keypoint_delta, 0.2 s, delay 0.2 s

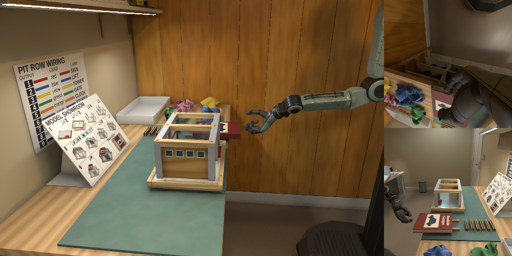R 281 486 1378, -79 -1 61, -1 100 0, 46, tips 20 24 149, 31 89 150, 8 89 150, -13 48 80. Base. Camera 581, -1 36 93, 100 3 0

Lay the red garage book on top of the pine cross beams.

R491550469491497489492506488t499499500i500500500r500500500 B500500500
